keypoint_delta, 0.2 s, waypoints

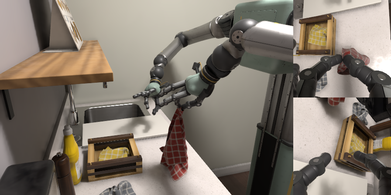R 17 392 940, -16 57 -81, -57 -72 -39, 35, tips 0 -27 145, 23 101 130, 0 26 147, -23 103 129. L 121 275 692, -42 79 46, 91 38 18, 0, tips 0 10 145, 23 -78 145, 0 -6 146, -23 -79 145. Base. Camera 1465, 0 33 94, 100 1 0

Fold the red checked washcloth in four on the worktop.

R499500500498496498503502502t500500500i500502499m500500500r500500499 L510467514489487512491485512t500473484m500540471r500500500 B500500500
